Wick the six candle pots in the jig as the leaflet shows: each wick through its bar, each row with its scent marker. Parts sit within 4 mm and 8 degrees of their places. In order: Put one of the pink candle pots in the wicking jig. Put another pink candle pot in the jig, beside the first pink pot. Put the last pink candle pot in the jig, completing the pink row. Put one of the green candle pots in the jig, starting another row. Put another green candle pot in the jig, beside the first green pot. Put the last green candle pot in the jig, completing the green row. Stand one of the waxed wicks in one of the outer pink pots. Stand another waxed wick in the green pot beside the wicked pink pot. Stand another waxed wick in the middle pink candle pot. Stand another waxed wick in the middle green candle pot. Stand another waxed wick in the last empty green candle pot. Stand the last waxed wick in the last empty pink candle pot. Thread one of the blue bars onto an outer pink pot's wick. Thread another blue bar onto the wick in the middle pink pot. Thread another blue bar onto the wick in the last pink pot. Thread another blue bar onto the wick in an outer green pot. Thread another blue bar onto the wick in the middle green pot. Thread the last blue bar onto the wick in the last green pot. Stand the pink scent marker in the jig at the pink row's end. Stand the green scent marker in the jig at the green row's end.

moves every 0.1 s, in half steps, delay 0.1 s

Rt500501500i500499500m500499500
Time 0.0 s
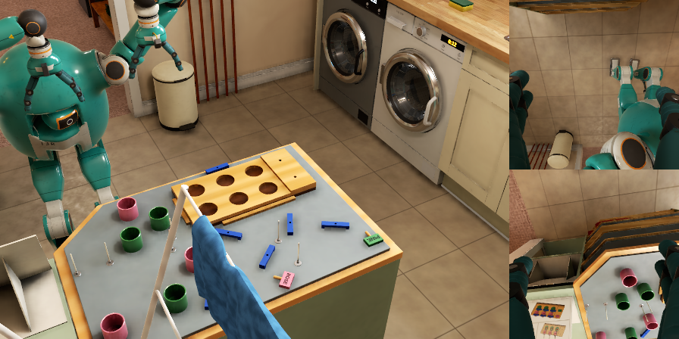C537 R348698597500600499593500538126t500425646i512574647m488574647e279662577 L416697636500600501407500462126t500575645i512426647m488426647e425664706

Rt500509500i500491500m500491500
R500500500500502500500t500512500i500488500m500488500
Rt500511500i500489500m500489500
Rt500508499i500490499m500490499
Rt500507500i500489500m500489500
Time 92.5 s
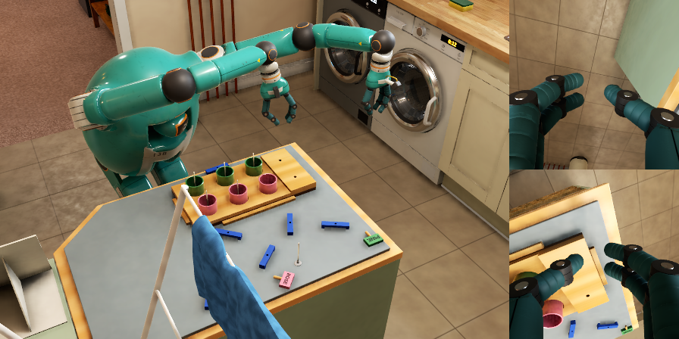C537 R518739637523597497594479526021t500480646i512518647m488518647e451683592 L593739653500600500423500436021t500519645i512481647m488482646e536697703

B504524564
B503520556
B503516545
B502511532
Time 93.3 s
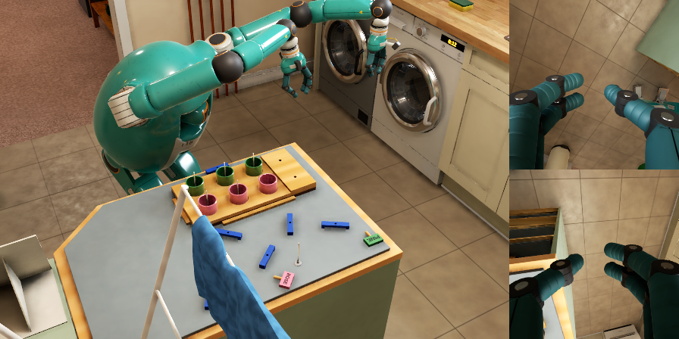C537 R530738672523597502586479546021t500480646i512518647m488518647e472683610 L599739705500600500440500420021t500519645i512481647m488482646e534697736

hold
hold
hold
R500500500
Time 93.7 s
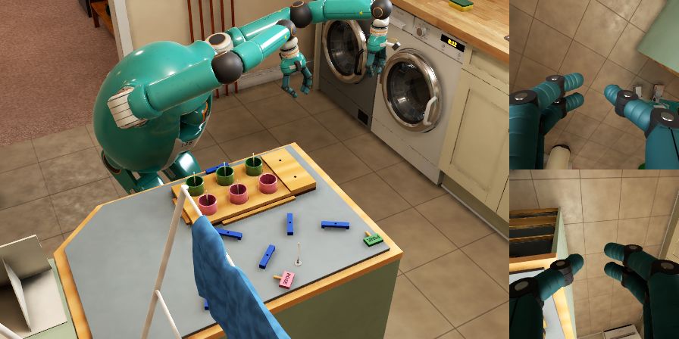C537 R530738672523597502586478546021t500480646i512518647m488518647e472683610 L599739704500600500439500420021t500519645i512481647m488482646e534697736

hold
hold
R498500482
R497500459500502500500
R497500432500506500500
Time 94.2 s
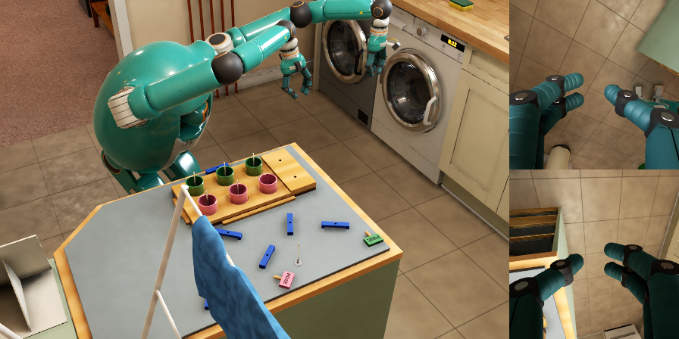C537 R530738668524597502586478546021t500480646i512518647m488518647e472683606 L599739704500600500440500420021t500519645i512481647m488482646e534697736

R493502412501506502500
R492500397501506502500e483492409
R493500393500508500500e475490409
R492500391500510500500e472494412
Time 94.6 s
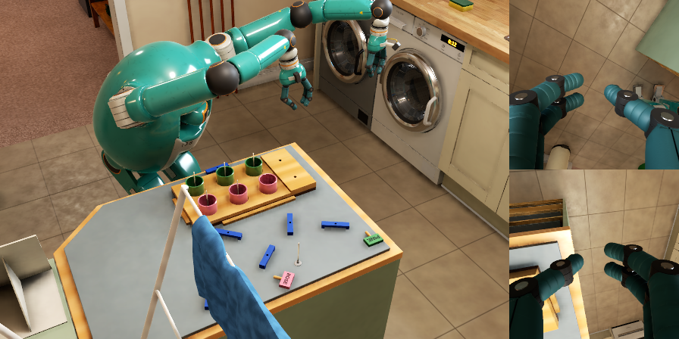C537 R528738647524597501588478541021t500480646i512519647m488518647e469681587 L599739704500600500439500420021t500519645i512481647m488482646e534697736

R492500389501510502500e469498416
R492500389501510502500
R492502389501510502500
R494502391498512501500
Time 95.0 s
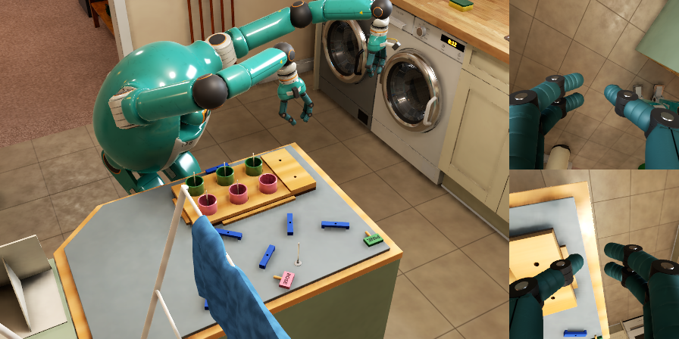C537 R526739623524597500591478534021t500480646i512519647m488518647e461682569 L599739704500600500439500420021t500519645i512481647m488482646e534697736

R494500391498512501500
R492500391500512500500e455504439
R492500391500512500500e452504444
R492500391500512500500e454506450
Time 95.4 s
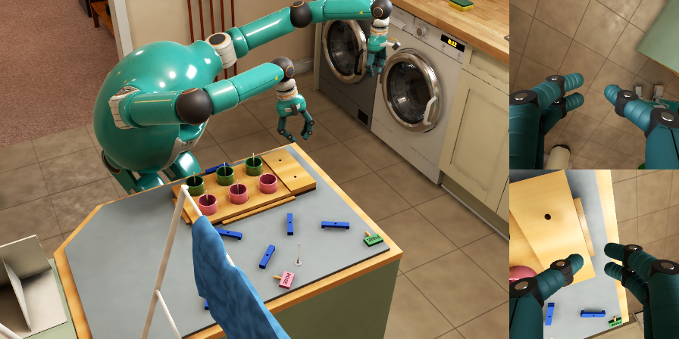C537 R525738600524597498594478526021t500480646i512519647m488518647e451683556 L599739704500600500439500420021t500519645i512481647m488482646e534697736

R494500389501512502500e456510453
R494498391500512500500e457508459
R492502391500512500500
R494500391500512500500
